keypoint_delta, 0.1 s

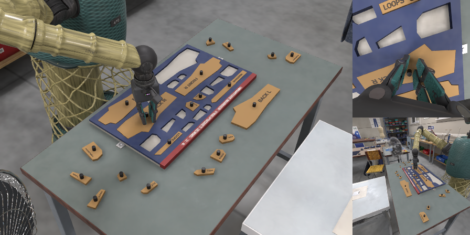R -104 968 983, 0 100 0, -95 0 -31, 20. Base. Camera 996, 0 71 71, 100 1 0

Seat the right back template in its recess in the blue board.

R500495500 B500500500
